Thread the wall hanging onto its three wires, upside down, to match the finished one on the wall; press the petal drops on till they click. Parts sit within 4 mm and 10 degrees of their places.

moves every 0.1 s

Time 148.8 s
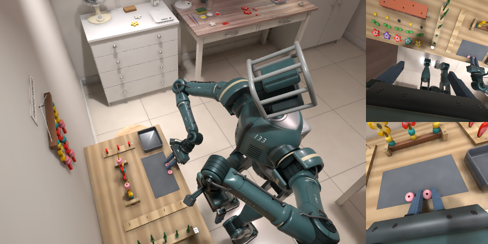C550 R478791422435570472461500592022e497737509 L521703334500600501460499591110e584673302

R500495500
R498486500
R487473499
R475465498
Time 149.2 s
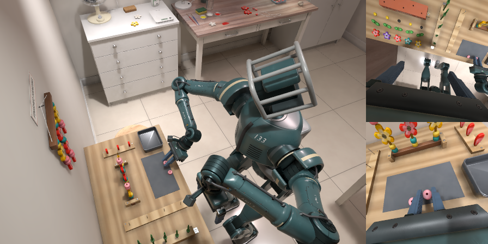C550 R475783421435571472461501592022e496734510 L521703334500600501460499591110e584673302

R464465497
R457469498
R453470497
R453470497e494481497
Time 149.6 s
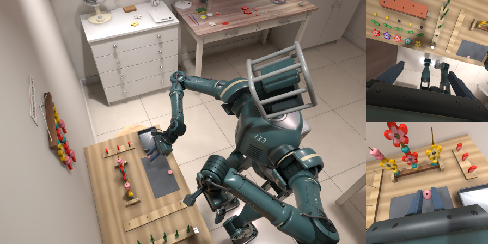C550 R456769420435571472461501592022e494725510 L521703334500600501460499591110e584673302

R454471497
R454471497
R454471498
R455472499500500501500
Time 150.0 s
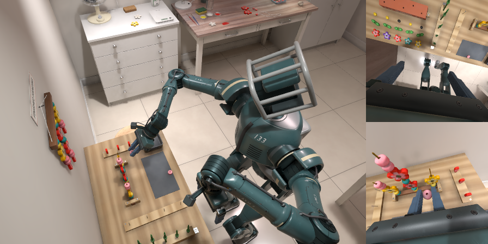C550 R435756419435571472461500592022e491719507 L521703334500600501460499591110e584673302

R465478501
R477485503
R488492503
hold
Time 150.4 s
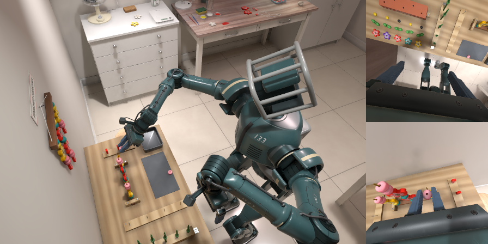C550 R427751420435571472461500592022e490716505 L521703334500600501460499591110e584673302

hold
hold
hold
R500501500
hold
R500501500
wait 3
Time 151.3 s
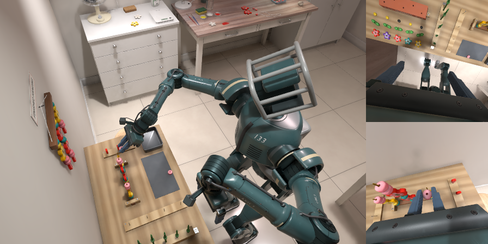C550 R427751420435571472461500592022e490717505 L521703334500600501460499591110e584673302

R492500496
R485500492
R487501493
R493503497
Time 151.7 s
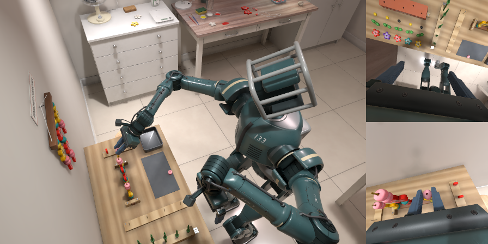C550 R422751417435571472461500592022e488717501 L521703334500600501460499591110e584673302

R497505499
R498508499
R499515499
R500521500
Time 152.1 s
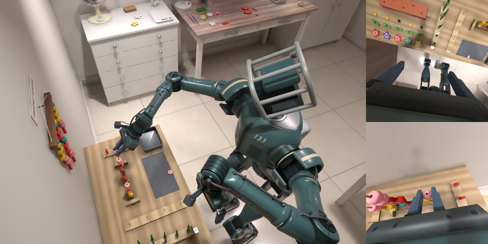C550 R421755417435571472461500592022e488718500 L521703334500600501460499591110e584673302

R501522500
R501518500500500500510
R500511500500500500509
hold
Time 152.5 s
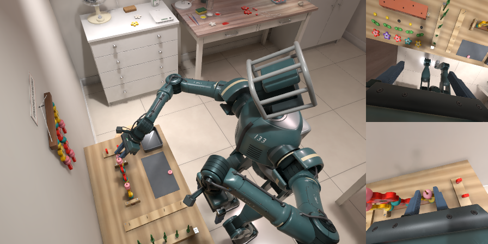C550 R421763417435571472461500592032e488722500 L521703334500600501460499591110e584673302

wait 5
R500499500
hold
hold
hold
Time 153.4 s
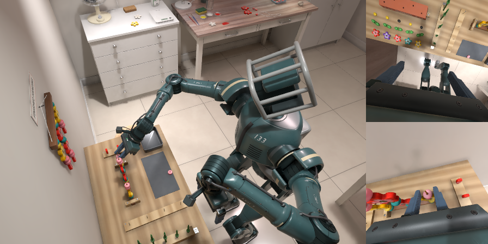C550 R421763417435571472461500592031e488721500 L521703334500600501460499591110e584673302

R511500505
R524501510
R535504508
R542509503
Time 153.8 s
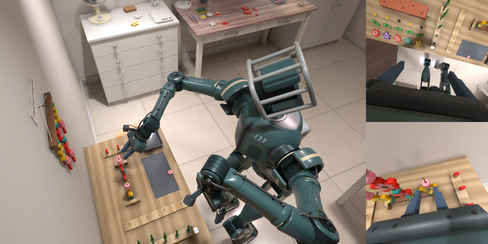C550 R431763420435570472461500592031e491722506 L521703335500600501460499591110e584673302

R545515497e505503508
R546519493
R546519491
R547520490
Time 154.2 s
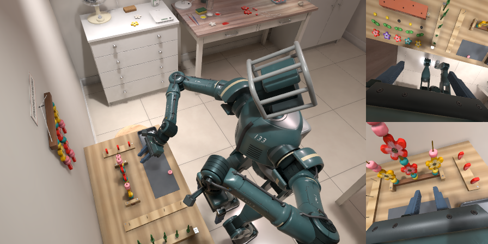C550 R451770418435570472461500592031e493725507 L521703334500600501460499591110e584673302

R546519490
R546519490
R546519490
R544519491
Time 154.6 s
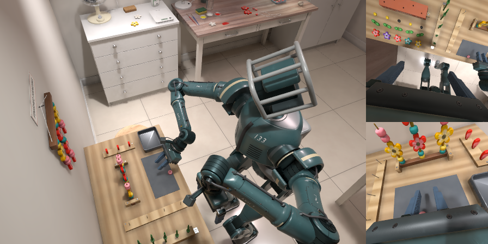C550 R471779414435570472461500592031e492732502 L521703334500600501460499591110e584673302

R534514493
R522509496
R511505498
hold
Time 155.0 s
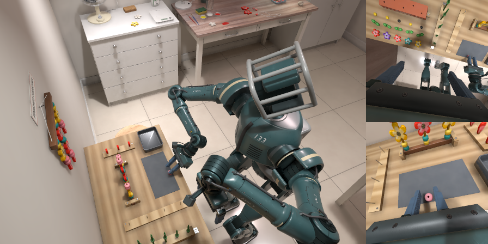C550 R482783412435570472461500592031e492738497 L521703334500600501460499591110e584673302

hold
hold
R500508500
R500515500
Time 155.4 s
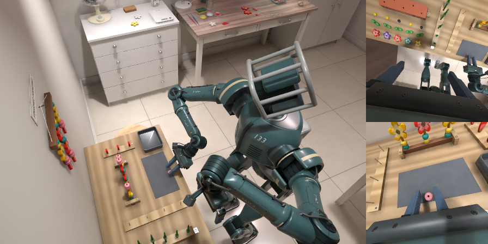C550 R482785412435571472461500592031e492739497 L521703334500600501460499591110e584673302

R500518500
R500516500500500500487
R500510500
R500504500
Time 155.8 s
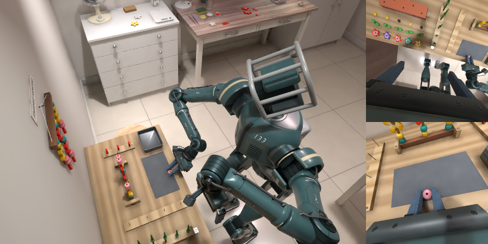C550 R482791412435570472461500592022e493741497 L521703334500600501460499591110e584673302

hold
R500502500500500499493
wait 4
R500494500
R498486500
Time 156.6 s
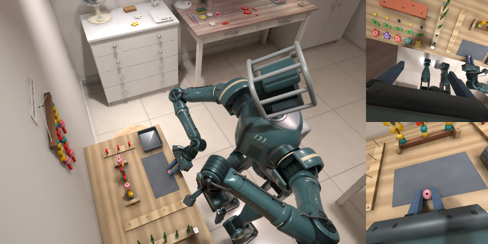C550 R482789412435571472461500592022e493741497 L521703334500600501460499591110e584673302

R489475501
R479469503
R468469505
R461473506
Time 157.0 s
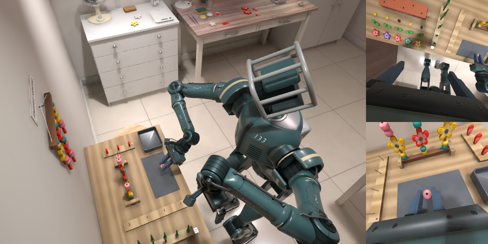C550 R471777413435571472461500592022e491733501 L521703334500600501460499591110e584673302

R458475506
R457475506
R457476506
R458476506
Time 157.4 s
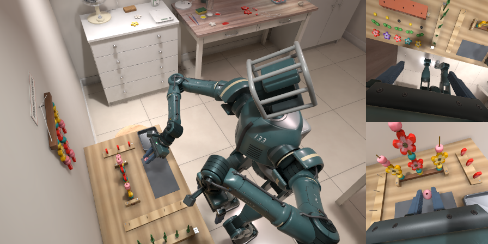C550 R452766415435571472461500592022e491725505 L521703334500600501460499591110e584673302

R458475506500500501500e498483502
R458475506
R458476507
R461477507
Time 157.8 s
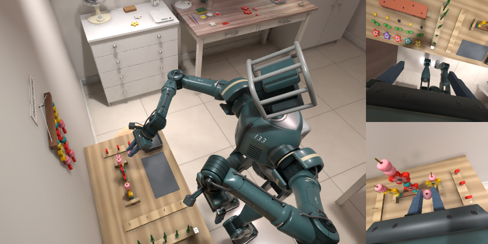C550 R434755418435571472461500592022e491719505 L521703334500600501460499591110e584673302

R470482505
R481488503
R491494502
hold
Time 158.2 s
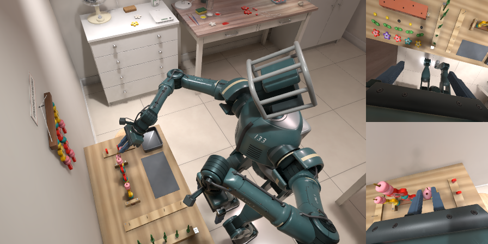C550 R427751419435571472461500592022e490717504 L521703334500600501460499591110e584673302

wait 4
R500501500
hold
hold
hold
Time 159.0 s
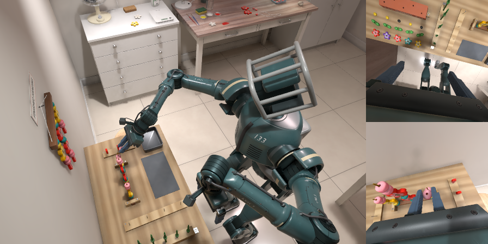C550 R427751419435571472461500592022e490717504 L521703334500600501460499591110e584673302

R492500497
R484501493
R487502494
R493502497
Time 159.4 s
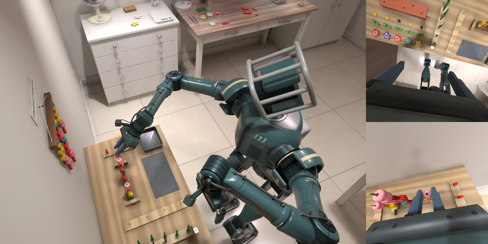C550 R422752417435571472461500592022e488717501 L521703334500600501460499591110e584673302

R497504499
R499508499
R500512499
R500514500
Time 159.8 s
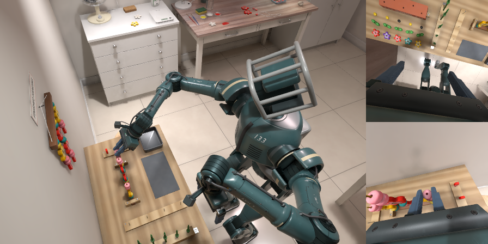C550 R421755417435571472461500592022e488718500 L521703334500600501460499591110e584673302

R500513500
R500511500500500500510
R501506500500500500509
hold
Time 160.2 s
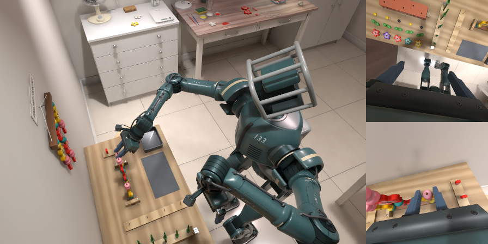C550 R421759417435571472461500592032e488720500 L521703334500600501460499591110e584673302

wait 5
R499500500
hold
hold
hold
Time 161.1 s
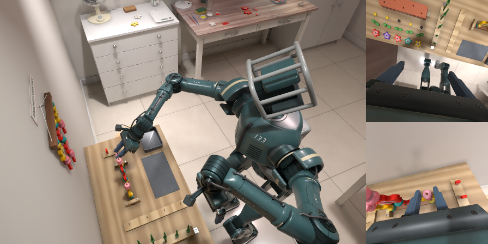C550 R421759417435571472461500592031e488720500 L521703334500600501460499591110e584673302

R512499505
R522501511
R522508523
R515516533
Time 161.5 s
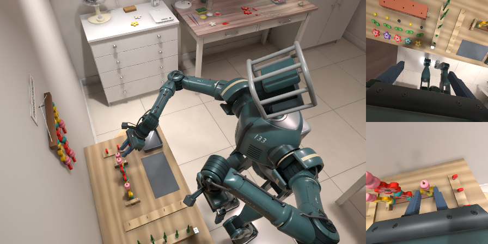C550 R428760422435571472461500592031e492720507 L521703334500600501460499591110e584673302

R504523541
R495526544
R491528544
R491527543
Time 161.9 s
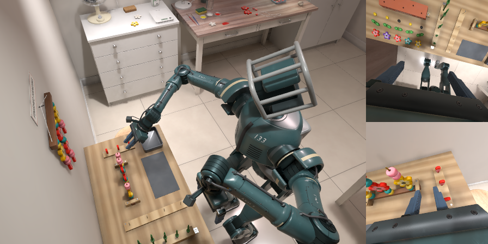C550 R427771441435571472461500592031e500721520 L521703334500600501460499591110e584673302

R493521534
R496514523
R498507511
hold
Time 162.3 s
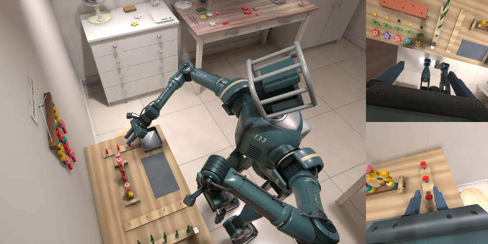C550 R425778451435571472461500592031e505721525 L521703334500600501460499591110e584673302

hold
hold
R500507499
R500516499
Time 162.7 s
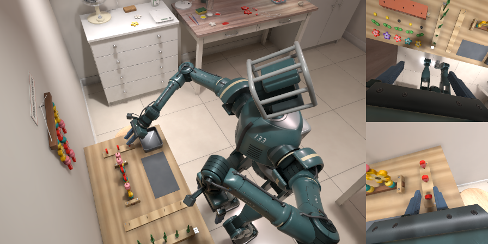C550 R425780451435571472461500592031e505722525 L521703334500600501460499591110e584673302

R501520500
R501518500500500500469
R501511500
R501505499
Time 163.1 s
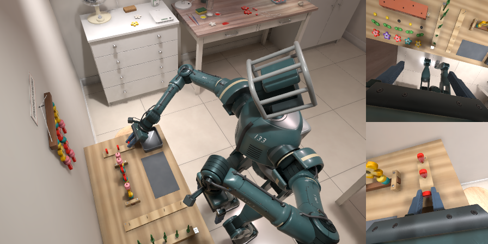C550 R426786451435571472461500592020e504724523 L521703334500600501460499591110e584673302

R500501500
hold
R500501500
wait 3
R500492500
R500481498
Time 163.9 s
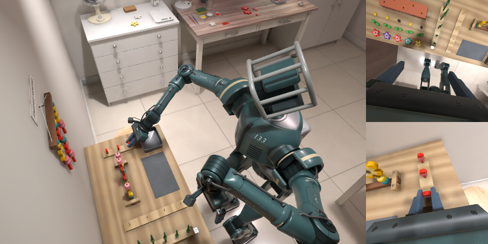C550 R426785451435571472461500592019e504724524 L521703334500600501460499591110e584673302

R501469491
R502463483e494489496
R504462473
R505464466
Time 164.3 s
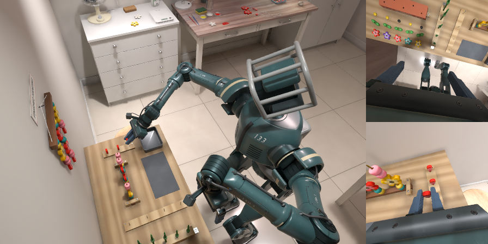C550 R427770444435571472461500592019e502720522 L521703334500600501460499591110e584673302

R505465464
R505465463
R503466464
R501469465
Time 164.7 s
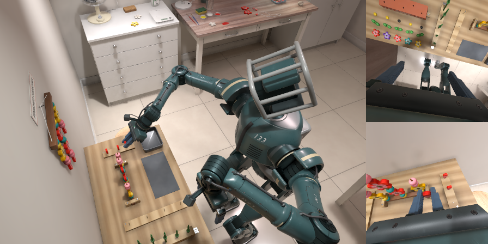C550 R429755428435571473461500592019e494718512 L521703334500600501460499591110e584673302

R497477473
R495486482
R496494491
hold
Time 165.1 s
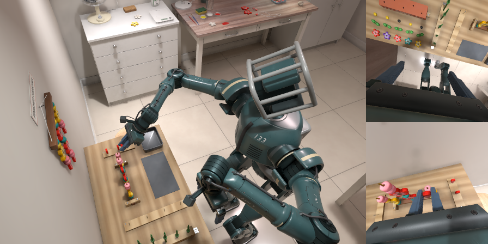C550 R428748420435571473461500592019e490716505 L521703334500600501460499591110e584673302

hold
hold
R490500496
R480500492
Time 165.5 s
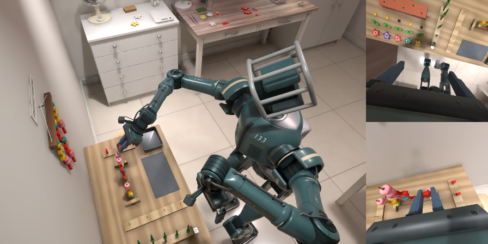C550 R425748418435571472461500592019e489716503 L521703335500600501460499591110e584673302

R483501493
R492503497
R497506499
R499508499
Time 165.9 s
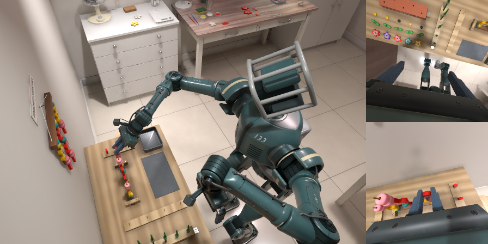C550 R421750417435571472461500592019e488717500 L521703334500600501460499591110e584673302

R500507499
R501505500
hold
hold
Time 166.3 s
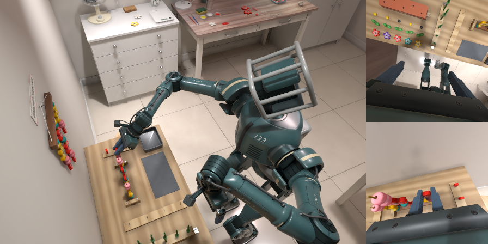C550 R421752417435571472461500592019e488718500 L521703334500600501460499591110e584673302

R500500500
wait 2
R500503500
R500506500
R500508500
R500511500
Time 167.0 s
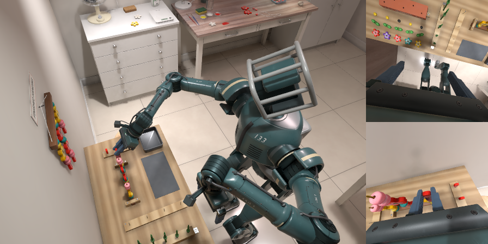C550 R421753417434570472461500592019e488719500 L521703334500600501460499591110e584673302

R500513500
R500515500
hold
hold
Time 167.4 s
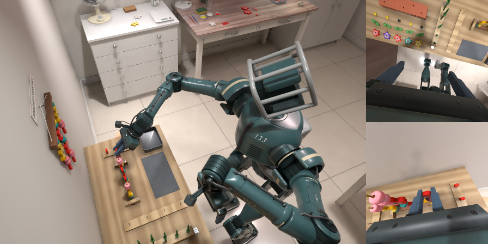C550 R421753417433569472461500592019e488719500 L521703335500600501460499591110e584673302

R500508501
R500503500e499495499
R500500500
R500499500
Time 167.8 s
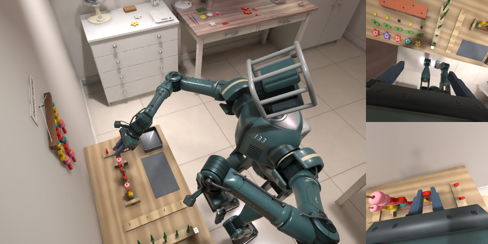C550 R421753417435570472461500592019e488718500 L521703334500600501460499591110e584673302

R500498500
hold
hold
R500498500500500500512
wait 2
